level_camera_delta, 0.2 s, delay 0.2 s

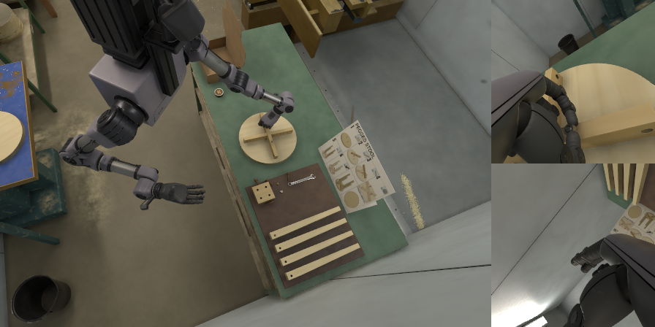R -160 1035 323, 56 -83 -7, 81 56 -18, 96, tips 15 -12 123, 26 105 124, 5 106 125, -16 106 122, -40 102 103. L 201 1484 900, 1 100 0, 83 -1 56, 0, tips 16 -36 107, 22 -56 108, 5 -45 62, -12 -43 56, -28 -40 51. Base. Camera 2409, 5 92 40, 100 -5 0

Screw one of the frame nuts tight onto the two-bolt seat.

R500500500500500500500t500500500r500500500 L500498496500509501500t500492497i500507497m500500500r500500500l500500500 B500500500
